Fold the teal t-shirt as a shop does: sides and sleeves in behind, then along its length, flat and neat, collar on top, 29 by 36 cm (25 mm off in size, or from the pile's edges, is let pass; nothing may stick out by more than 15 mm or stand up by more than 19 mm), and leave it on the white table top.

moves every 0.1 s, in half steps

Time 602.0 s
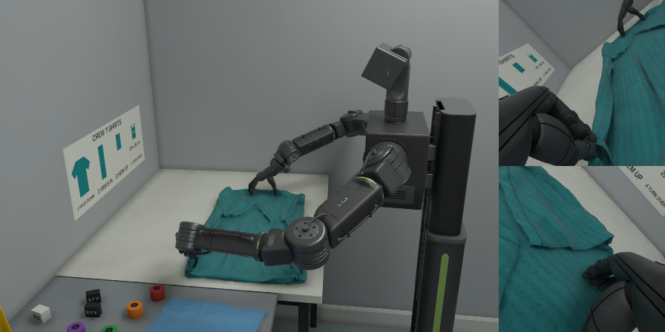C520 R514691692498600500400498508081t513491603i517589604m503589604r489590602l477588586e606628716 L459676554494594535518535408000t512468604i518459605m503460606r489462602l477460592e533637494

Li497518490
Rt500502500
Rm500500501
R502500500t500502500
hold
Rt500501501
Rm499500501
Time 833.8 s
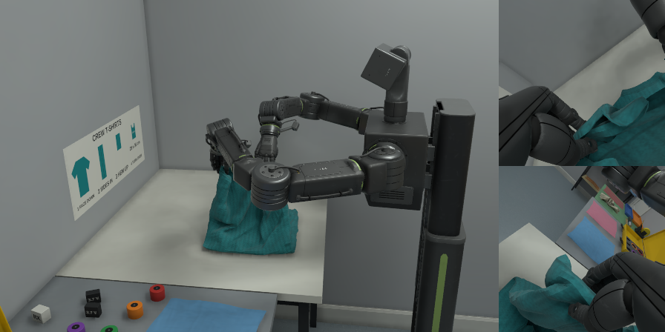C520 R517636607500600500474500403001t514536602i519551605m504549605r489546603l477547591e560603692 L481636614499599512508512401000t515466604i519454607m502460605r489461602l477460591e514612521

R497498470500492500500 L493498459500492500500 B500500484
R495498468500490502500 L494498457500492500500e511498462 B500500483
R496498466500490502500 L493500453500490500500e512494460 B500500482
R495498462500490500500 L493498451498490500500 B500500481
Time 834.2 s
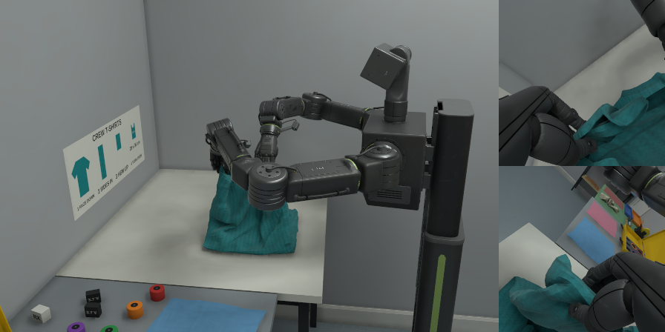C520 R517636607500600500474500403001t514536602i519551605m504549605r489546603l477547591e562603691 L481636614499599512508512401000t515466604i519454607m502460605r489461602l477460591e512612520

R495500462500490500500 L492498447498488500500 B500500480
R495500460500490500500 L493498445498488500500 B500500479
R494500457500488502500e475494467 L491500442500488500500 B500500478
R494498457500488502500e475496467 L492500440500488500500 B500500477
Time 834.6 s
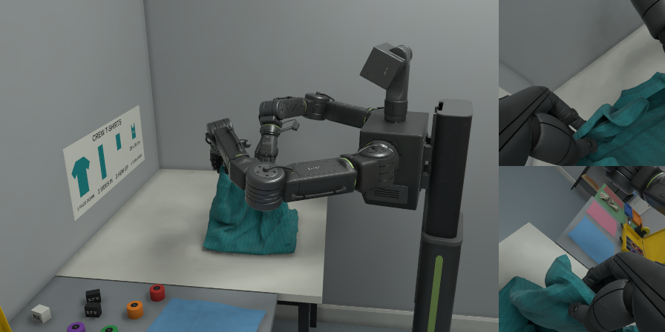C520 R517636607500600500474500403001t514536602i519551605m504549605r489546603l477547591e564603689 L481636614499599512508512401000t515466604i519454607m502460605r489461602l477460591e510611520

R494498455500488502500 L490498440500488500500 B500500476
R495498453500488500500 L490498438500488500500 B500500476
R493498453500486500500 L490498438500488500500 B500500476
R493498453500486500500 L491498436500486500500 B500500476
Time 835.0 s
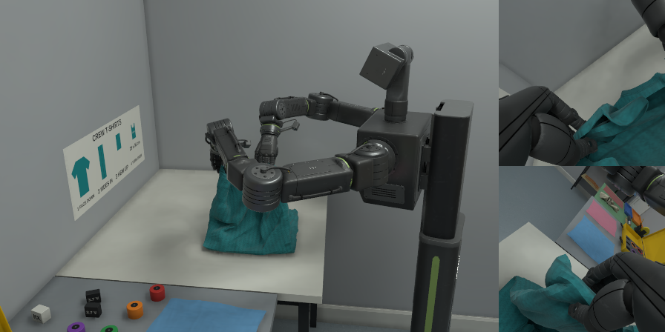C520 R517636608500600501474501403001t514536602i519551605m504549605r489546603l477547591e567603687 L481636615499599512507512401000t515466604i519454607m502460605r489461602l477460591e509612519

R493498453498486500500 L491498436498486500500 B500500476
R495498453498488501500 L491498436498486500500 B500500476
R495500453500488502500 L490500438498488500500 B500500476
R495500453500488502500 L490498438500488500500 B500500476
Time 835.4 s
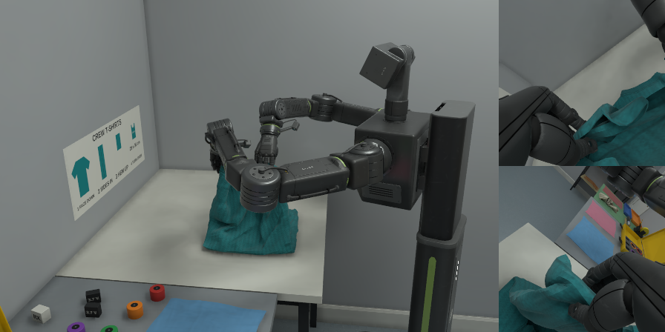C520 R517636607500600500474500404001t514536602i519551605m504549605r489546603l477547591e570604685 L481636614499599512508512401000t515466604i519454607m502460605r489461602l477460591e507612519

R494498455500486500500 L490498438500488500500 B500500476
R494498455500486500500 L492498438500486500500 B500500477
R494498455500488500500e476496463 L492498440500486500500 B500500478
R494498457500488500500 L493498443500488500500 B500500478
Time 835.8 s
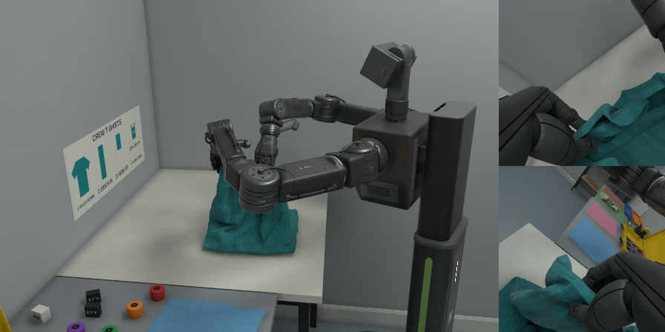C520 R517636607500600500474500403001t514536602i519551605m504549605r489546603l477547591e572604682 L481636614499599512508512401000t515466604i519454607m502460605r489461602l477460591e507612518

R493498459500488502500 L493498445500488500500 B500500479
R495498462500488502500 L492498447498490500500 B500500480
R497500462500490502500 L492498449498490500500 B500500481
R496500464500490500500 L493498453500490502500 B500500482
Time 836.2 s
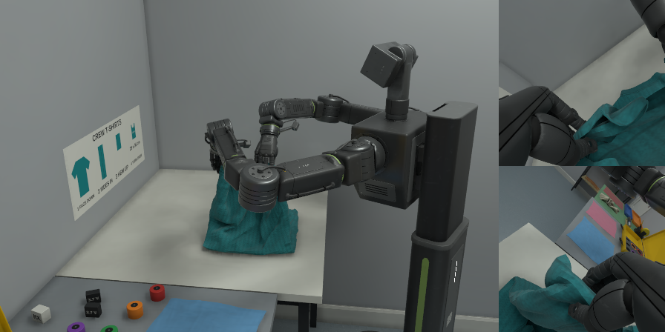C520 R517636607500600500474500403001t514536602i519551605m504549605r489546603l477547591e575604680 L481636614500599512508512401000t515466604i519454607m502460605r489461602l477460591e507612518

R498498467500492500500 L494498455500490502500 B500500484
R497498468500492500500 L495498460500492500500 B500500485
R496498472500492500500 L495498462500492500500 B500500486
R498498475 L496498466500494500500 B500500487
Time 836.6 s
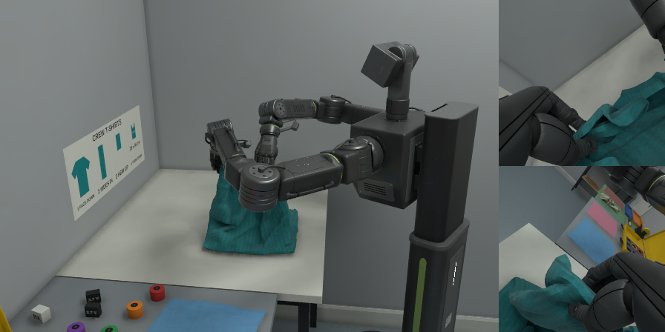C520 R517636607500600500474500403001t514536602i519551605m504549605r489546603l477547591e576604677 L481636614499599512508512401000t515466604i519454607m502460605r489461602l477460591e507611517

R499498479500494502500 L497498470500494500500 B500500489
R501498480500494502500 L498498475498494500500 B500500491
R500498484 L499498477 B500500493
R501498488500496500500 L500498482500496500500 B500500494
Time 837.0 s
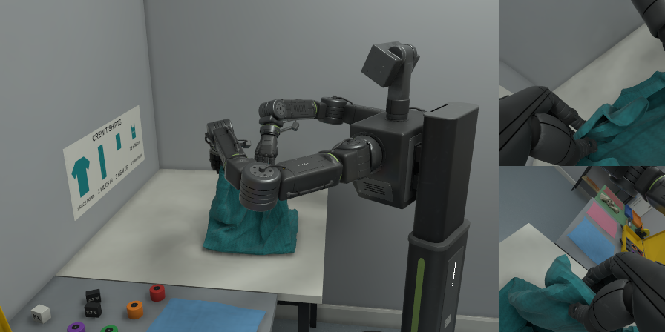C520 R517636607500600500475500403001t514536602i519551605m504549605r489546603l477547591e577604676 L481636613499599512509512401000t515466604i519454607m502460605r489461602l477460591e507611517

R500498490 L501498488 B500500495
L502498492
hold
hold
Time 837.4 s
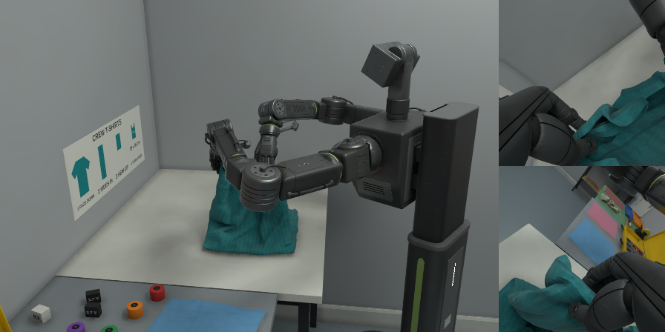C520 R517636606500600500475500403001t514536602i519551605m504549605r489546603l477547591e577604675 L481636613499599512509512401000t515466604i519454607m502460605r489461602l477460591e508610517

L502498499
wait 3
R504502507 L504500507498500500500
R507506514498500501500e507500512 L506504516496500501500
R510510525495500503500e517494525 L508510527494502501500
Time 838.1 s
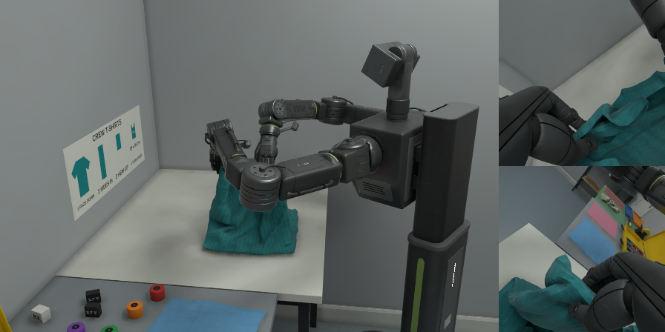C520 R517637607500600500475500403001t514536602i519551605m504549605r489546603l477547591e578604676 L481636613499599511509511401000t515466604i519454607m502460605r489461602l477460591e507611517

R512514536493502502500e523490532 L510514537492502500500
R514520545491502502500e529502540 L512520546490502500500
R516526551489502503500 L512524554487502501500
R517530556487502503500 L513528557485502501500
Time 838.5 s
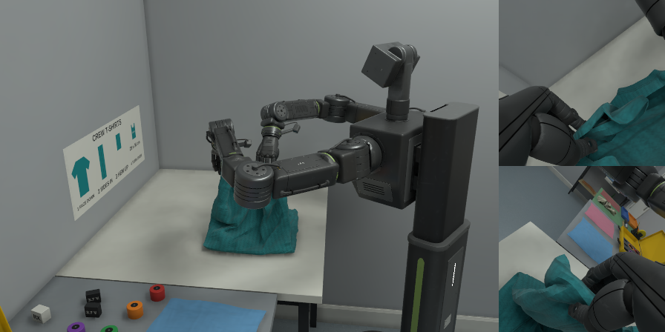C520 R518640613498600495474495404001t514537602i519551605m504549606r489546603l477547592e582604682 L482640620500600506507506400000t515466604i519454607m502460605r489461602l477460591e503612524

R517532558487502503500 L515530559484502500500
R517534558487502503500 L515532559484502500500
R517534556489502503500 L513534557485502501500
R516536555489502503500 L513536557485502501500
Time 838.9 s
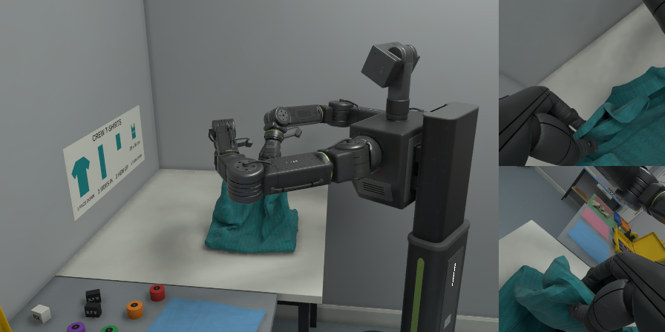C520 R520645622497599488473488404001t514537602i519551605m504550606r489546603l476547592e588611690 L484645629500600497506497400000t515466604i519454607m502460605r489461602l477460591e498614535

R516536553489502503500 L514536555485504501500
R516538553489504503500 L514536555484504500500
R516538553489504503500 L514538553484504500500
R515540551486502505500e538542523 L512538552484502500500
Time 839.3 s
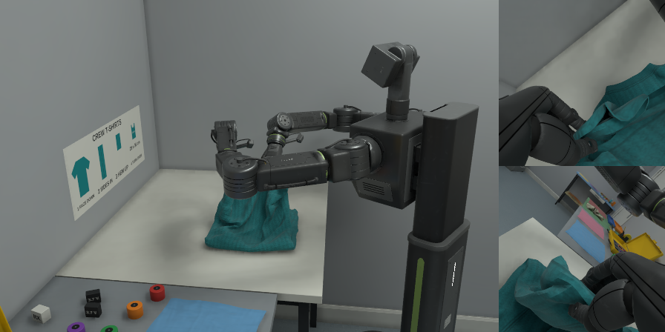C520 R522651631495598482472481406001t514537602i519551605m504550606r489546603l476547592e594619695 L485651637501599488504488401000t515466604i519454607m502460605r489461602l477460591e495615547

R515540549486502505500 L513540550483502502500
R515544549486502505500 L513542548483504502500
R515546549486502505500 L513544548483504502500
R513546548485502505500 L513546548484504500500e501498574
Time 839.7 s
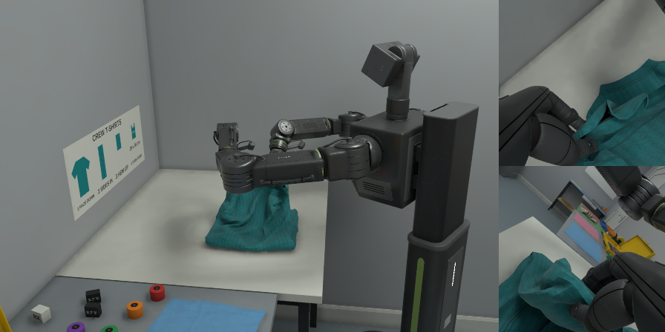C520 R524658638492596474472473408001t514537602i519551605m504550606r489547603l476547592e600626698 L486658645501598479502479402000t515466604i519454607m502460605r489461602l477460591e494617558

R512548546485502505500 L512548546483504502500e503492573
R512550546485504505500 L512548546483504502500e506492578
R512550544486504507500 L512548544481504502500e510494578
R514550545486502505500 L512548544483504502500e512494577
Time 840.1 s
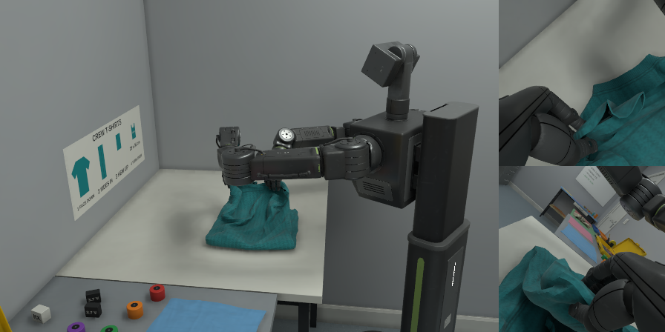C520 R525666645489593466471464411001t514537602i519551605m504550606r489547603l476547592e605634700 L488666652500595469500469405000t515466604i519454607m502460605r489461602l477460591e494616570

R514550543486502505500 L512550542484504500500e516502578
R512552542488502505500 L511550542485504501500e520510573
R511550540491502504500 L511548540487502501500
R510548535493500504500 L510546535491502502500
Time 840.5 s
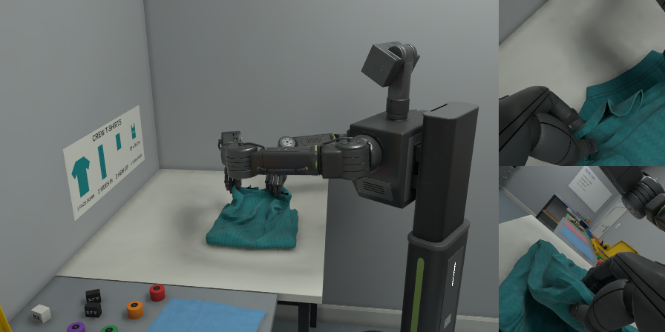C520 R526674652487591460471458414001t514537602i519551605m504550606r489547603l476547592e609640699 L489674659500592461498461408000t515466604i519454607m502460605r489461602l477460591e497616582

R509542531493500502500 L509542531493502502500
R507534524 L508534525494502501500
R506526518496500501500 L506524518496502501500
L505514512
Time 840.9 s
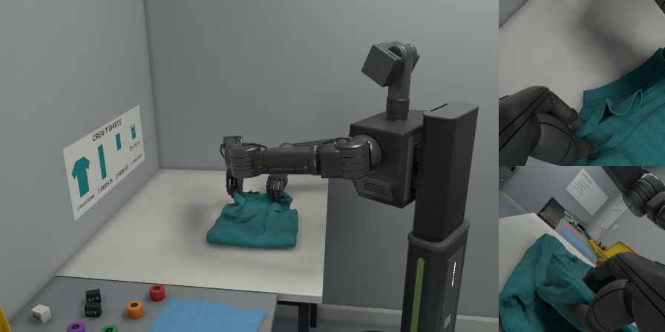C520 R527680657486589457472454416001t514537602i519551605m504550606r489547603l476547592e610644698 L490680664499590457497457410000t515466604i519454607m502460605r489461602l477460591e499619589

hold
hold
hold
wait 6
R502502500 L500502500
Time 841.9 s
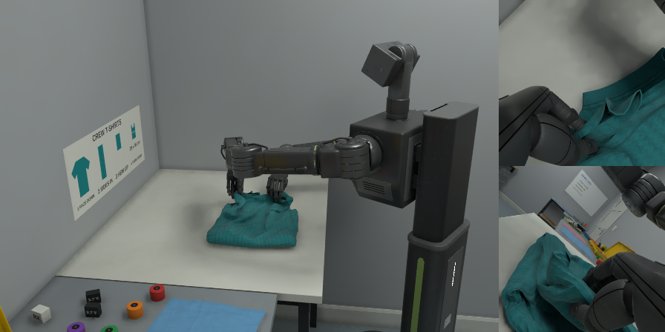C520 R527681657486589456472454416001t514537602i519551605m504550606r489547603l476547592e611644698 L490681664499590457497457410000t515466604i519454607m502460605r489461602l477460591e500620590

R504506501 L500504500
R504510501 L501510502
R505514503 L501512502
R505516503 L501516504
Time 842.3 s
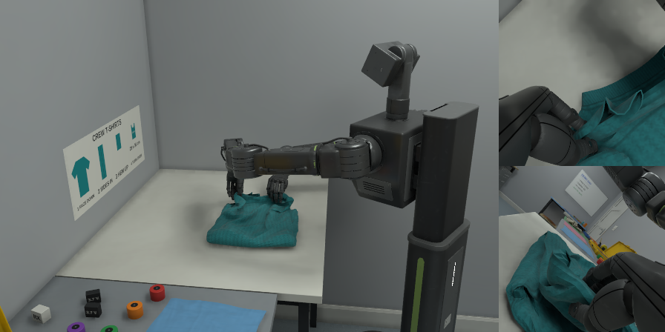C520 R527683658486589456472454416001t514537602i519551605m504550606r489547603l476547592e611645697 L490683665499590457497457410000t515466604i519454607m502460605r489461602l477460591e500621590

R505516503 L499516504
R505514503 L501514502
R503510503 L501510502
R504506501 L502506500
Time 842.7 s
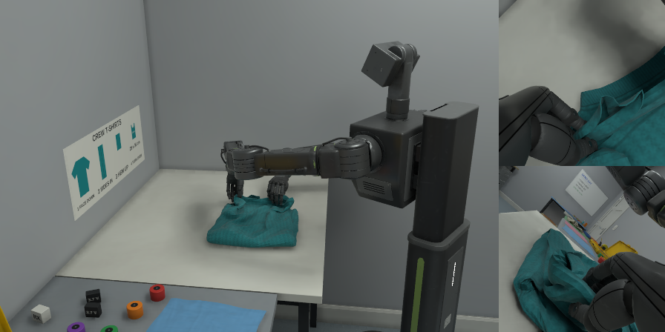C520 R528685658486589456472454416001t514537602i519551605m504550606r489547603l476547592e611646697 L490685666499590457497457410000t515466604i519454607m502460605r489461602l477460591e501622591

hold
hold
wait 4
R502500500506500499500t502522488i498486495m500491496r500499499l500501501 L502500500506500499500t502472485i497521490m502506496r500498500l499498501
R503500503511500497500t500505497i498498498m499502498r500508500l499509502 L501500502510500500500t499491495i499505497m501493500r499490502l496488503
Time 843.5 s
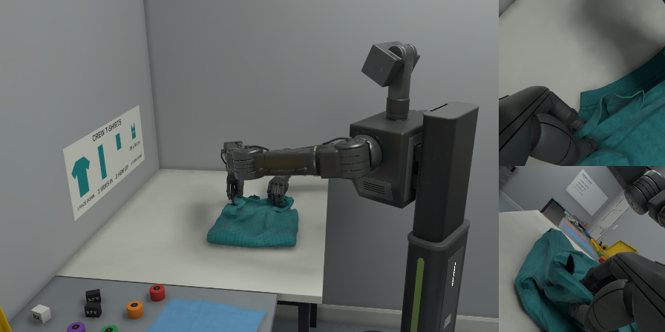C520 R528686658486589457472454416001t514537602i519551605m504550606r489547603l476547592e611646697 L490686666499590457497457410000t515466604i519454607m502460605r489461602l477459591e501622591

R503500503515498495500t498481502i498513500m499511499r501515500l499516502 L501500502515502499500t498516501i499483501m500477502r499476502l497478502
R503500505518498494500t498471502i499519500m499515499r501518500l500519500e492476508 L501500504516502500500t497527501i499476499m501472501r500473501l500473500
R503500505518498494500t499468502i500520501m500516500r501513499l501514499 L501500504519502498500t498530501i499478499m501478500r500481499
R503500505518498494500t500482500i500510500m500513500r500509499l501509499 L503500505519500498500t499517500i499487498m501487499r502492498l503489498
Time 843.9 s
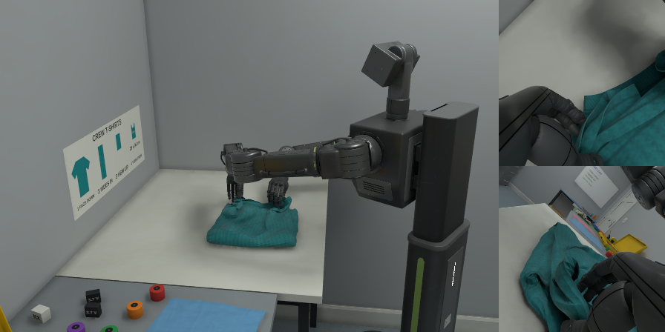C520 R528686659488592464472462412032t513518604i518565605m503562605r489563603l475564593e610643698 L490686667498593464496464407032t513482605i518437607m502437606r489438604l474436594e500623588

R503498505518498494500t500494500m500507500r500507499l501507499 L503498505519500498500t500506499r501494498l502494499
R503498505518498494500 L503498505519500498500t500499500i500499500
R505498505518498494500l501502499 L503498505519502498500t500499500
R505498505518498494500 L503498505519502498500
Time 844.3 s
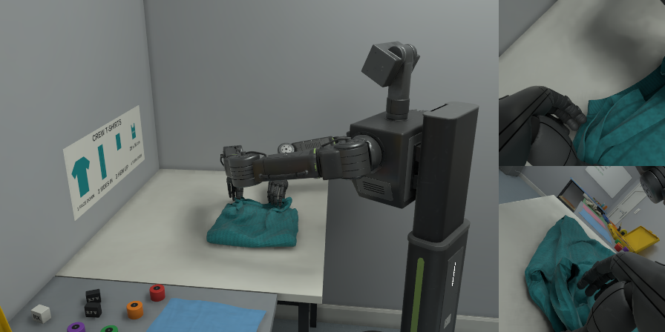C520 R528687661492596474471473408051t512507604i518571605m503571605r490571602l477573592e609640699 L490686668499597475496475403050t513492604i517429606m503429605r490430602l477427592e499625584

R505498505518498494500 L503498505516502500500
R503498505520498494500 L503498505516500500500e496502483
R503496505520498494500 L503498505519500498500
R503496505518500494500 L503496505519500498500
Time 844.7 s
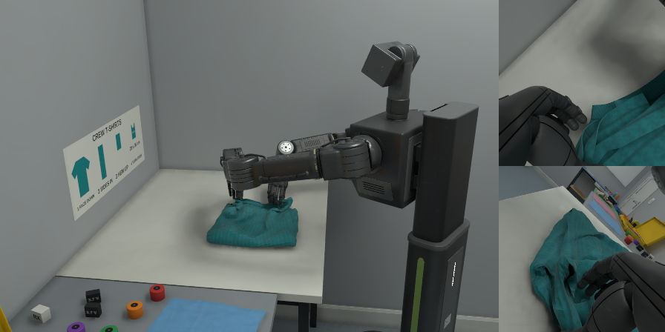C520 R529686662495599484472483406051t512508604i518571605m503571605r490571602l477572592e608637700 L490686670499599485495484401050t512492604i517429606m503429605r490429602l477427592e498626581

R503496505518500494500 L503496505519502498500
R502496507518498494500 L503496505519502498500
R504496507518498494500 L503496505517502498500
R503494505518498494500 L503496505517500498500
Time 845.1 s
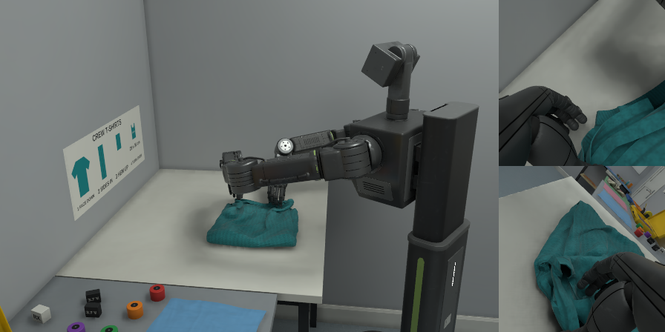C520 R529686664498600494472494404051t512508604i518571605m503571605r490571602l477573592e606634700 L490686671500600495494495400050t512492604i517429606m503429605r490429602l477427592e497627578

R503494505520498494500e485472501 L503496505519500498500
R503494503517498496500 L503496505516500500500
R503496503513498497500 L501496502513500499500
hold
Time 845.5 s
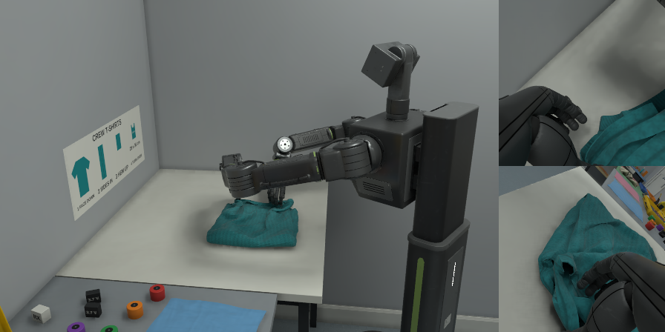C520 R529685665501600503473503404051t512508604i518571605m503571605r490571602l477573592e604630700 L490685672500600504494504400050t512492604i517429606m503429605r490429602l477427592e497629575

hold
R502498500
hold
hold
R504496507 L504494509
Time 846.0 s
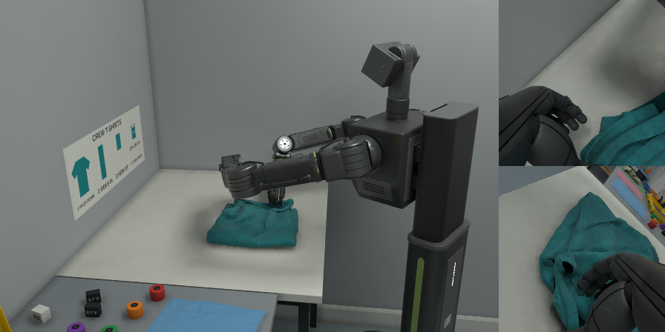C520 R529685665501600505473505404051t512508604i518571605m503571605r490571602l477573592e604629700 L490685672501600505494505400050t512492604i517429606m503429605r490429602l477427592e497629574

R506490516 L506490518
R507482522 L507482524
R509472523500502500500 L505472522502498500500
R510458517498504501500 L497458512504494501500
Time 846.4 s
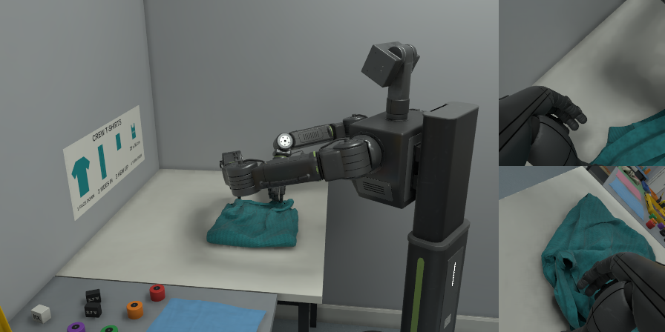C520 R530683668501600505473505404051t512508604i518571605m503571605r490571602l477573592e605628701 L490682676501600505495505400050t512492604i517429606m503429605r490429602l477427592e497629577

R512444509493508502500 L488446497506488501500
R514440501493510502500 L477440486508484502500
R515444497493510502500 L470440478508482500500
R517452496493510502500e521478515 L466448471506482499500
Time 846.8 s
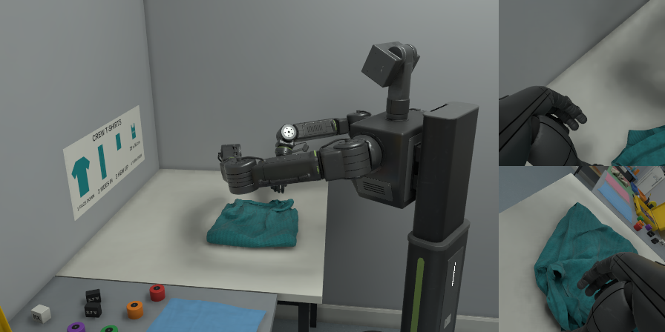C520 R532674669500600501468501405051t512508604i518571605m503571605r490571602l477573592e609625704 L487674674500600509503509400050t512492604i517429606m503429605r490429602l477427592e496625574

R518460494493510502500e523482514 L465456467504480499500e490474467
R521468491494510501500 L464464462502480500500
R521474489496510501500 L461468458500478500500
R522478485496510501500 L460472451500478500500
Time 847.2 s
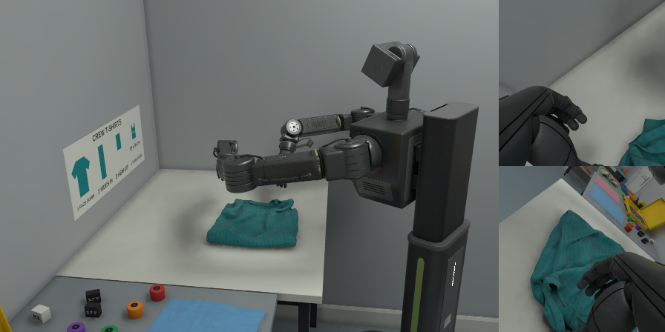C520 R535669667499600498463498407051t512508604i518571605m503571605r490571602l477573592e613623706 L480668668499599510514510402050t512492604i517429606m503429605r490429602l477427592e495621567

R523480483496510501500 L459476447500478500500
R521484482496510501500 L460482445500480500500
R518488484498508501500 L463486450500484500500
R516494485498506501500 L469492458498486500500
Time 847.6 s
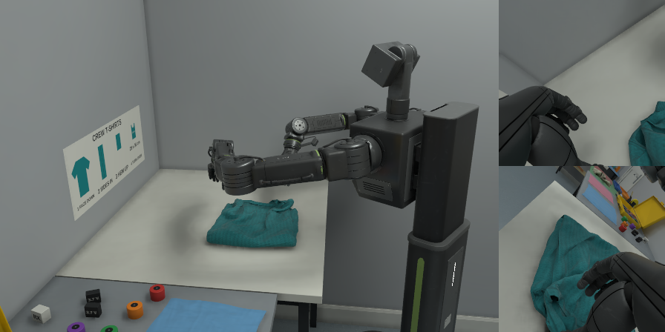C520 R538667665498600496458496409051t512508604i518571605m503571605r490571602l477573592e617622708 L475665660498599510524511403050t512492604i517429606m503429605r490429602l477427592e494620560

R513496489498506501500 L477494466498490500500
L487496478
hold
hold
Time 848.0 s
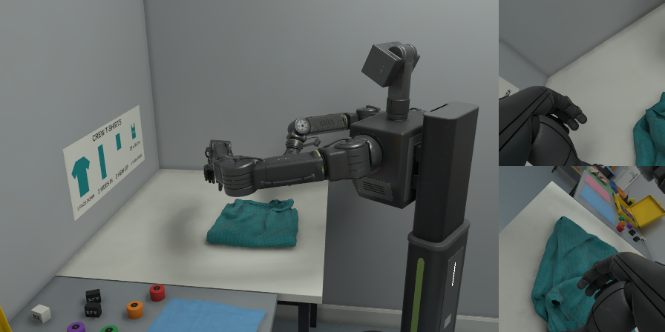C520 R539666664498600496456495410051t512508604i518571605m503571605r490571602l477573592e619622709 L472665656498600510528510405050t512492604i517429606m503429605r490429602l477427592e494619556

hold
hold
R503500497500504500500t500505500i500495500m500495500r500495500l500495500 L506500499500496500500t500494500i500504500m500506500r500505500l500504500
R501498494500508498500 L508500500500492500500i500510500m500510500l500510500
R502498492502516499500t500505500i500495500r500495500l500495500 L515500499500486500500m500505500r500505500
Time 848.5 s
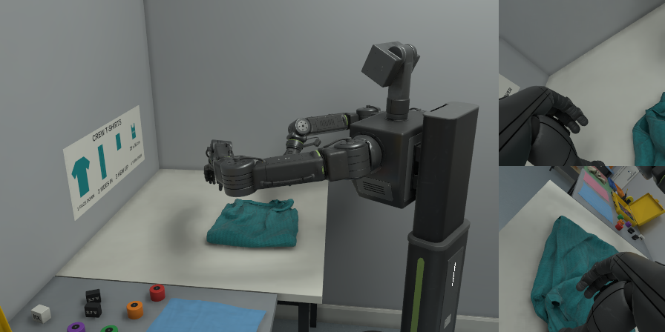C520 R539666663498600496454495412043t513511604i518567605m503567605r490567602l477568592e619622709 L472665656497600509531510405039t513487604i517435606m503436606r490433602l477434592e494619556

R500500490503522497500t500501500i500499500m500499500r500496500l500497500 L518500500500482500500t500496500i500505500m500506500r500505500l500502499
R501500488503528497500t500508499i500496500m500498500 L522500501498476500500t500496500i500502500r500505500l500502499
R501500486503534497500t500501500i500498500 L526502502498472500500t500496500
R499500485503538497500t500507499i500496500m500498500e501480502 L528504503498468500500i500503499m500501499l500502500
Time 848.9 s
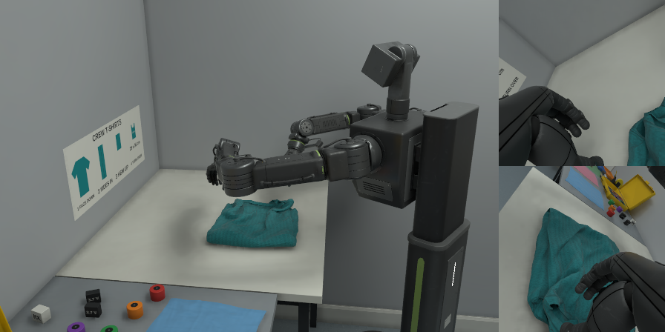C520 R539666662500600498440498420036t513516604i518564605m503565605r490564602l477566592e620620709 L475665656497600508543509410031t513483604i517439606m503439606r490438602l477437591e494619557

R499502485503540495500t501518496i500490498m500494499e500478502 L528506503498468500500t501490498i500507498m500503499
R499502485503540495500t500499500i500500501m500499500e498476501 L529508501498466500500t500499500i500500499m500499500
R499504485503538495500i500503500e498480501 L529510501498466500500i500498500m500499500
R501504486505538495500e496478501 L529512501498466500500i500496501
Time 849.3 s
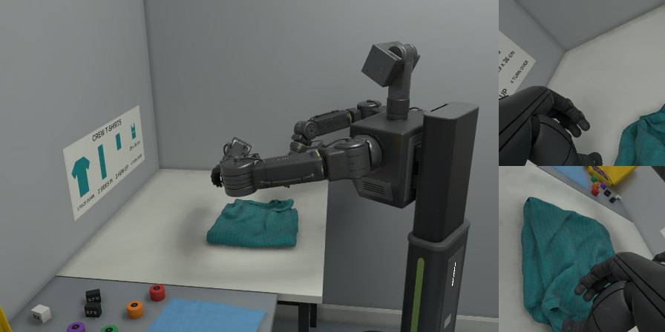C520 R538667660503600500424502435032t513518604i518563605m503563605r490564602l477566592e620616710 L479667657496600506559507420028t513481604i517440605m503439605r490439602l477437592e494620559

R499504485505540495500t500495501i500502500 L528512503498468500500e501504529
R499504485503540495500 L526514502499468498500
R499504485503540495500 L526514502499468498500
R499506485503540497500 L529516501499468498500
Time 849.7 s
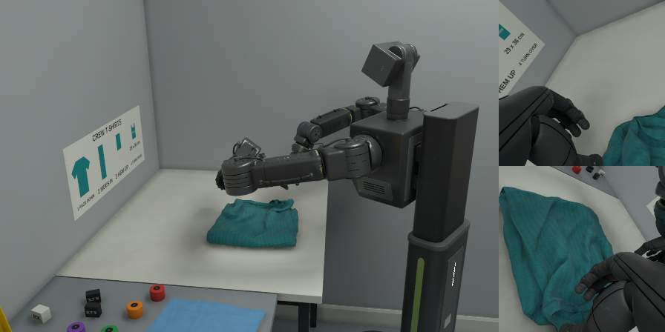C520 R538668658506600501412506453036t513515605i518564605m503563605r490564602l477566592e618613709 L483670657496600505572506431030t513482604i517439605m503439605r490439602l477437592e494621562

R499508485505540495500 L527516500498466500500
R501508486505540495500 L526518502498466500500e503502538
R499510485503540495500 L526518502498468500500e503492540
R499512485504538493500 L526520502498470500500e503486540
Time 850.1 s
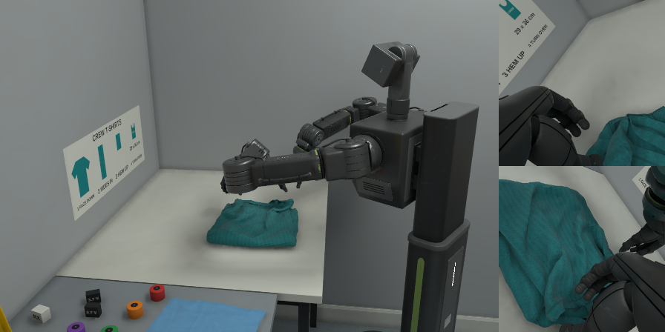C520 R538670655509600502404509474036t513515605i518564605m503563605r490564602l477566592e615613708 L487673658496600503584505446030t513482604i517439605m503439605r490439602l477437592e495622568

R499518487502538490500 L527522500498470500500e504484542
R500522490502534490500 L523524499498474500500e505484540
R500524492502530490500 L520524501500478500500e506490536
R502522492502524490500 L516520500500482500500e505492530
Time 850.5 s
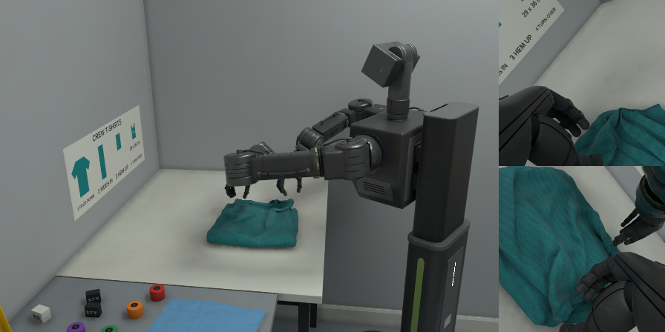C520 R538673654514599501402514490036t513515605i518564605m503563605r490564602l477566592e610614706 L490676658496600502590504457030t513482604i517439605m503439605r490439602l477437592e495620573

R501518494502518492500 L512516501500486500500e505494524
L508510500
hold
R502500499500502500500
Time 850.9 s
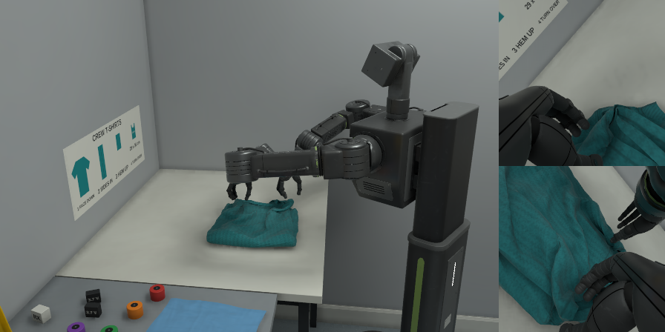C520 R538675653518598501402518498036t513515605i518564605m503563605r490564602l477566592e608615705 L492679658496600502593504463030t513482604i517439605m503439605r490439602l477437592e496619576

hold
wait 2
R500502498 L502502499
R500506498 L502504499e501492506
R500514498 L502510500e501490506
